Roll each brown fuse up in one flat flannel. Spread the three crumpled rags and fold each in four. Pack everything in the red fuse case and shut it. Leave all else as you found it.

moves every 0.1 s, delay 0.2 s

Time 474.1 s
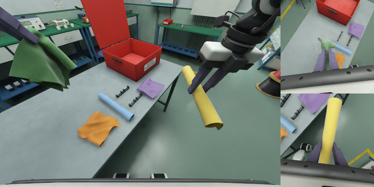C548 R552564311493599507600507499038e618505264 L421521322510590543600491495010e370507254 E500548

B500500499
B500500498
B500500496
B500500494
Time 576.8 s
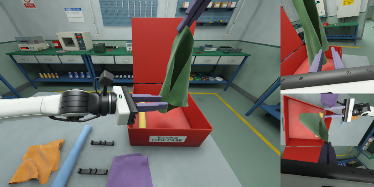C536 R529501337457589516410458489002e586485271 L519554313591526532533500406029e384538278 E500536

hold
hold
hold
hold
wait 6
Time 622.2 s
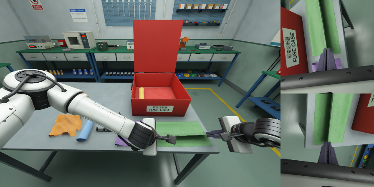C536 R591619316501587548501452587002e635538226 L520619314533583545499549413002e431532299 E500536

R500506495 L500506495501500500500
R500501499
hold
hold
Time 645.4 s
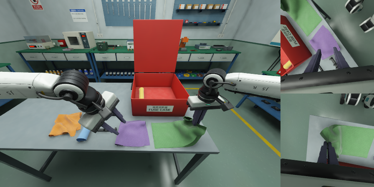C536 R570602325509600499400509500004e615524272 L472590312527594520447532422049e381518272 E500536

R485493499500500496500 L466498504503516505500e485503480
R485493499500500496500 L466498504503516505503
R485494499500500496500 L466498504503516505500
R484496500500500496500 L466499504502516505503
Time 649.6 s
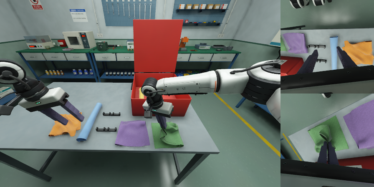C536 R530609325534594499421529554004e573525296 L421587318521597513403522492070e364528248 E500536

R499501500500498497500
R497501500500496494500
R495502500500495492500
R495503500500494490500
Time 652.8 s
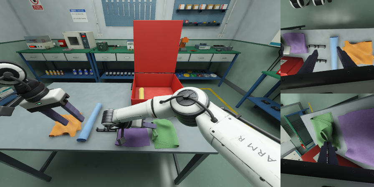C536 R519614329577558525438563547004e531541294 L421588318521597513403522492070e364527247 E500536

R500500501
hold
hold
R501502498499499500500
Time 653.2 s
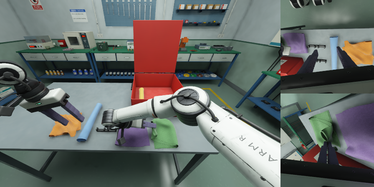C536 R519614329577558526438561549004e531540294 L421588318521597513403522492070e364527247 E500536

R502504496497499501500
R503505495496499501500
R503506495495498501500
R503506494494498501500
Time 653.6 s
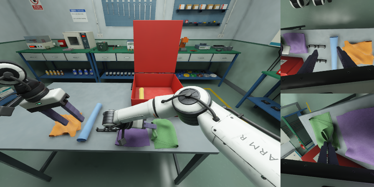C536 R519615328576560525436562546004e533540294 L421588318521597513403522492070e364527247 E500536

R504506494494498501500
R504507494494498502500
R503507494495498502500
R503506494495498501500
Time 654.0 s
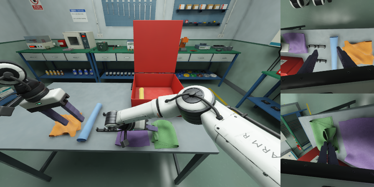C536 R521618325574563523433565538004e536541295 L421588318521597513403522492070e364527247 E500536

R503505495495498501500
R503505496496498501500
R503504497497499501500
R501503498
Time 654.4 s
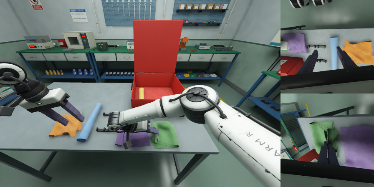C536 R522620323572566521431566531004e539541296 L421588318521597513403522492070e364527247 E500536

hold
hold
hold
hold
R502495500500499501500
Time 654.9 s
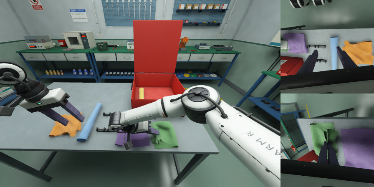C536 R523621323572567520431566530004e539541296 L421588318521597513403522492070e364527247 E500536

R503490501500499503500
R504487502500500504500e512484503 Le500500499
R505486501499501504500e509480502
R506485500499501504500e512480501 Le499505500
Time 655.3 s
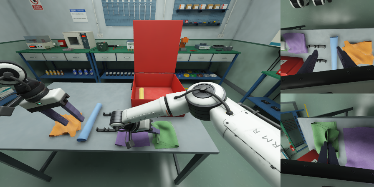C536 R523617323569569521428563529004e543536297 L421588318521597513403522492070e364526247 E500536

R505486500500500504500e514483501
R506488500501499505500e514481500
R507489500503499505500e515475498
R509490499504499506500e519478498
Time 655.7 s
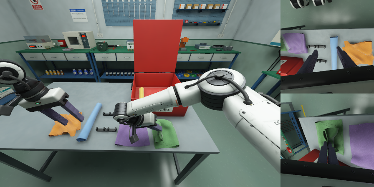C536 R526611323564574521424558529004e549527297 L421587318521597513403522492070e364527247 E500536

R509490499505498507500
R509491500507498507500
R508492500507498507500
R507493499506498506500
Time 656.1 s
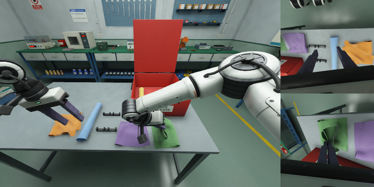C536 R530606323556577530418547532004e558519296 L421587318521597513403522492070e364527247 E500536

R506494499505499504500
R503497500503499502500
hold
hold
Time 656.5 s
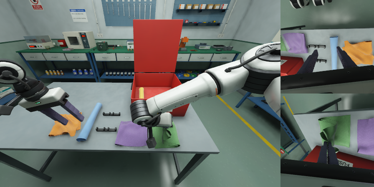C536 R532604322550579537414539533004e565515295 L421587318521597513403522492070e364527247 E500536

hold
R506496499500500503500
R511491499500500505500
R514488499500500506500
R516487498500500506500
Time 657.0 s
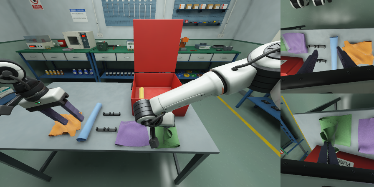C536 R535602322547580537413536533004e570513294 L421587318521597513403522492070e364527247 E500536

R517488498500500506500
R516490498500500506500
R515492498499500507500
R515493498498500507500
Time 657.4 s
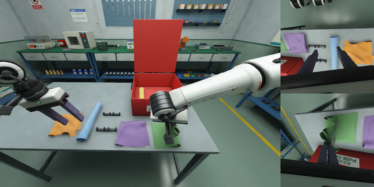C536 R542597321539584537409527532004e584510289 L421587318521597513403522492070e364527247 E500536

R515495498496500507500
R515496498495499506500
R514496498495498506500
R513496497495498506500
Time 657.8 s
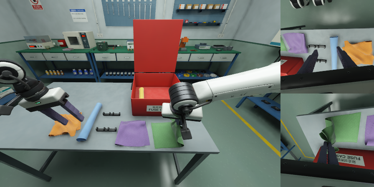C536 R548594320529590533407519530004e598510281 L421587318521597513403522492070e364527247 E500536

R511497497496498505500
R508498498497498504500
R504499500498499502500
hold
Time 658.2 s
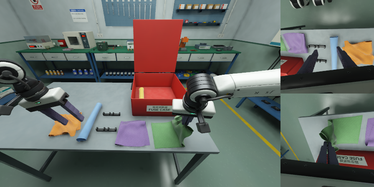C536 R553593319521594528404513526004e607512275 L421587318521597513403522492070e364527247 E500536

R500500500
hold
hold
hold
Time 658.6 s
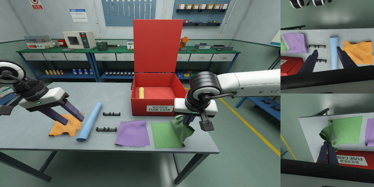C536 R554593319521594527404513526004e608512275 L421587318521597513403522492070e364527247 E500536

R496502500500500498500
R491505500500500496500
R488506501500500494500
R487507501500500494500
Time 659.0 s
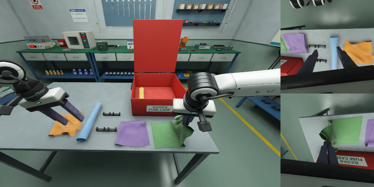C536 R552594319523593527405516526004e604512277 L421587318521597513403522492070e364527248 E500536

R487508500500500494500
R486508501500500493500
R486508501500499492500e466499517
R486509500500500492500e466499515
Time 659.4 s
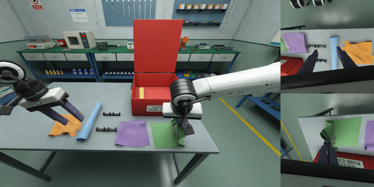C536 R546597320533590527407526526004e592511285 L421587318521597513403522492070e364527248 E500536

R487509500500501492500
R487510501500501492500
R487511501499503492500
R486511501499504491500
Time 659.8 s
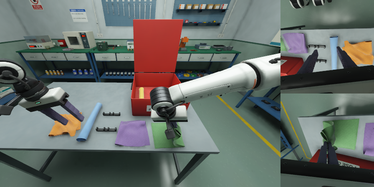C536 R540601320545586526411538527004e577512292 L421587318521597513403522492070e364527248 E500536

R486511501500505491500
R487512500500505492500
R488512500500503492500
R489511500500502493500
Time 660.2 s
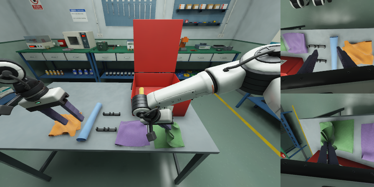C536 R534606320557579521420550533004e561518296 L421587318521597513403522492070e364527248 E500536

R490511501500501494500
R491511501500500494500
R493511500500500494500
R493511501501500495500
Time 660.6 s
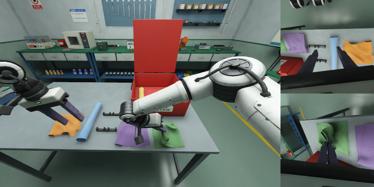C536 R529611321566573520426558534004e549524297 L421587318521597513403522492070e364527247 E500536

R494509501501499497500
R495507500500499498500
R497504500500500498500
hold
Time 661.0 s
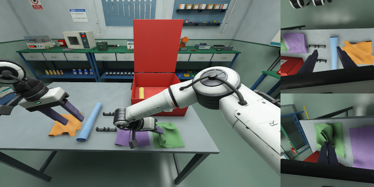C536 R527615321570569521429562534004e542529297 L421587318521597513403522492070e364527248 E500536

hold
hold
hold
hold
hold
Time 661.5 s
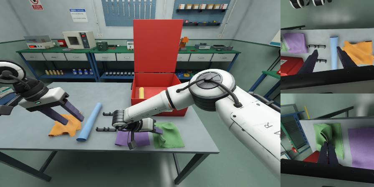C536 R526616321571568521430563534004e541530296 L421587318521597513403522492070e364527247 E500536

R500500501
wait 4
R499501501
R497501502499500499500
R495501502
R495501502500500498500
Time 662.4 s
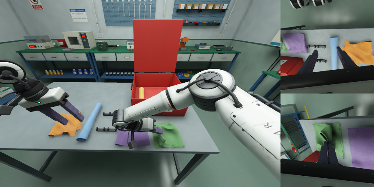C536 R526616321571568520430563534004e540530296 L421587318521597513403522492070e364527247 E500536

R495501503
R495501503
R496501503500500499500
R497501502
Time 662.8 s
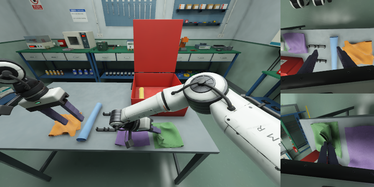C536 R524617323572566520431564534004e537532296 L421587318521597513403522492070e364527247 E500536

R498500501
hold
hold
hold
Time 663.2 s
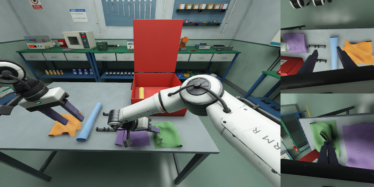C536 R523617323573566520432565534004e536533295 L421587318521597513403522492070e364527247 E500536

R500502500
R500504500
R499505500500500499500
R499504500500500499510
R501501499500500500500
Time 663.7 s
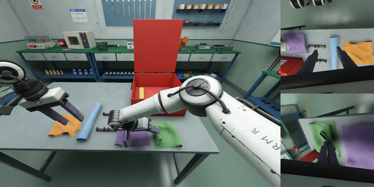C536 R522618323573566520432565534004e535534295 L421587318521597513403522492070e364527247 E500536

R503499499500500500520
R504497498
R503495497
R499493497
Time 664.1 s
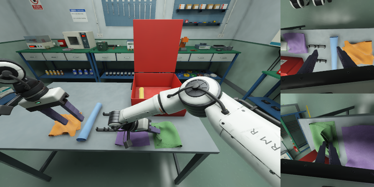C536 R523618323573565520432565534024e536534295 L421587318521597513403522492070e364527247 E500536

R495492497
R489490496
R486488496
R485487496
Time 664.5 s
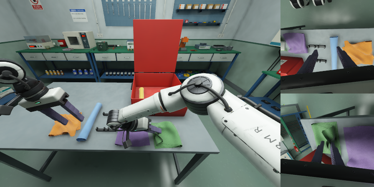C536 R521614321573565520432565534024e535532295 L421587318521597513403522492070e364527247 E500536

R485487497
R488487498
R492487498500500501503
R497488500499500502500
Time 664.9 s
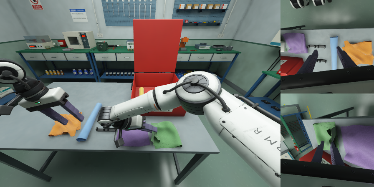C536 R515609320573565520432565534024e531530293 L421587318521597513403522492070e364527247 E500536

R500488501498499503507
R502488502497499506500
R503487504495499509503
R504488505494498512500
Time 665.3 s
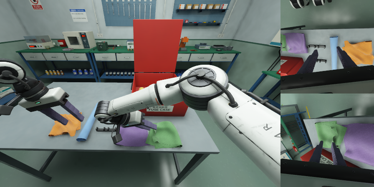C536 R515603320569570519428562532031e535525294 L421587318521597513403522492070e364527247 E500536

R504489504493497513503e533479502
R505490504493496514500
R506491504493496514503
R506493504494496514500
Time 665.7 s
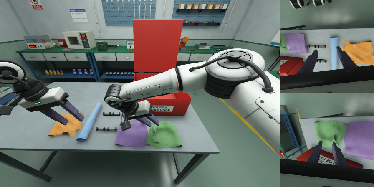C536 R516598322553584514416549522037e549517295 L421587318521597513403522492070e364527247 E500536

R507496503495496513503
R511499502495496511500
R515501501496496511503
R521504501496496511500
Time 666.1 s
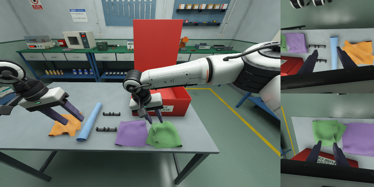C536 R520596324534593510407533513043e566515295 L421587318521597513403522492070e364527247 E500536

R526505501496496511504
R530506501497496511500
R532506501497496511503
R531506500497496510500
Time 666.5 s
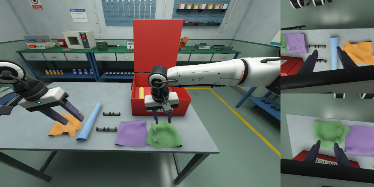C536 R531598324517598507402517506050e587518290 L421587318521597513403522492070e364527247 E500536

R529506500498496509503
R525505501499496507500e528505482
R519504501499497505500e521503485
R510501500499499503500
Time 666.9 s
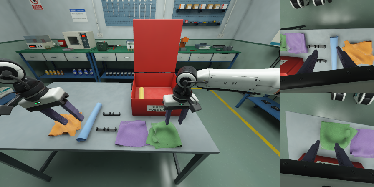C536 R543600324503600504400503499056e604522281 L421587318521597513403522492070e364527247 E500536

hold
R500500500
hold
R500502500
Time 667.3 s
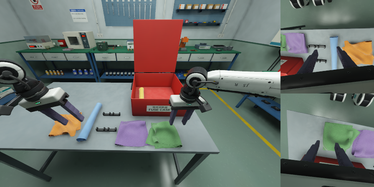C536 R546601324500600504400500498056e607523279 L421587318521597513403522492070e364527247 E500536

R501507500499500501500
R502513499499500502497
R503518499499501504500
R503520498499501504500
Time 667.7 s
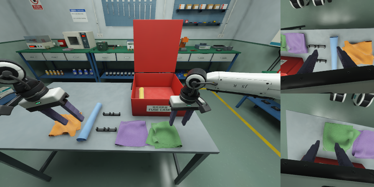C536 R547604324498600503400499498056e608525279 L421587318521597513403522492070e364527247 E500536

R503521499499501504500
R503520499499500504497
R503517499499500503500
R502514499499500502500
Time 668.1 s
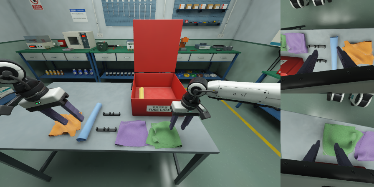C536 R548613323492600501400492499050e611530277 L421587318521597513403522492070e364527247 E500536

R501514499
R500514500500500501500
R500514500
R500513500
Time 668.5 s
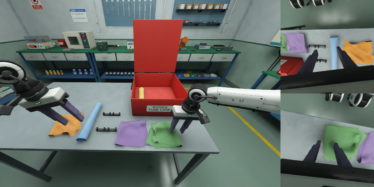C536 R548619323490599500401490499050e611533277 L421587318521597513403522492070e364527247 E500536

R500510500
R500508500
R500505500
R500503500
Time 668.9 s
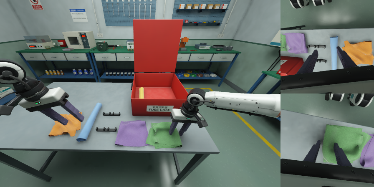C536 R548624323490599500401490499050e611536277 L421587318521597513403522492070e364527247 E500536

hold
hold
R500500500500500500494
hold
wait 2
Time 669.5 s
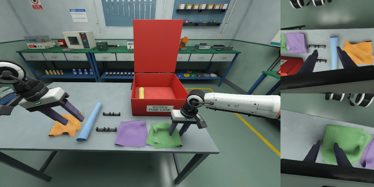C536 R548625323490599500401490499050e611536277 L421587318521597513403522492070e364527247 E500536

hold
hold
R500500500500500500493
R499500500
R499500500500500501492
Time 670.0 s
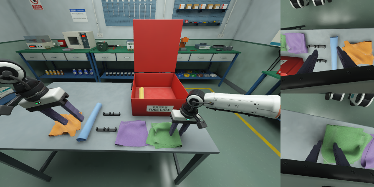C536 R548625323490599500401490499037e611536277 L421587318521597513403522492070e364527247 E500536

R499500500500500502500
R500500500500500503494
R500500500500500503500
R499500500500501503500
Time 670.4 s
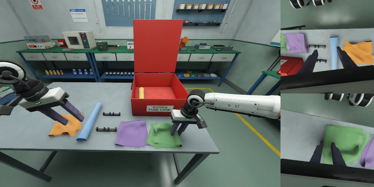C536 R548625323488599500401488499023e612536277 L421587318521597513403522492070e364527247 E500536

R499500500500500503500
R499499500500500503500
hold
R500500500500500501500
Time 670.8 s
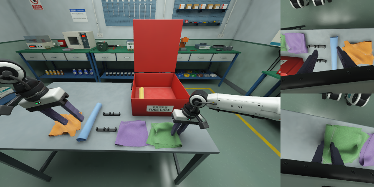C536 R548625323483599500401483499023e613537275 L421587318521597513403522492070e364527247 E500536

hold
hold
R502500500500500496509
R505500501500500491521e489490510
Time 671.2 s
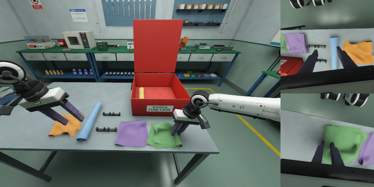C536 R548625323482598500402482499023e613537275 L421587318521597513403522492070e364527247 E500536

R505499501500500490500e488489511
R506498500500500491517e491494508 Le500498500
R507499500500500493500
R506500500500500495500
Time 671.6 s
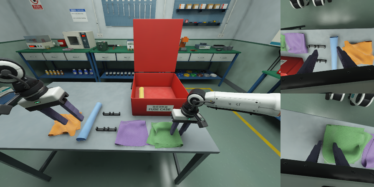C536 R550624323493600500400493499048e610533278 L421586318521597513403522492070e364527247 E500536

R506500500500500497500
R506500500
R506500499
R505500500
